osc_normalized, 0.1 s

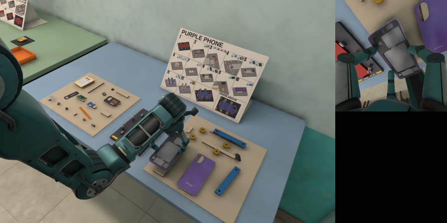R 453 -162 67, 0 0 -100, -97 -24 0, 81, tips 0 -47 152, 45 26 153, -41 24 152. Base. Camera -69 -293 719, 71 19 -68, 31 -95 6

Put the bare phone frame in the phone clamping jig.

[0.075, 0.129, 0.026, 0.000, 0.000, 0.000, 0.10, 0.000, 0.000, 0.000, 0.000, 0.000, 0.000, 0.000, 0.000, 0.000, 0.000, 0.000, 0.000]
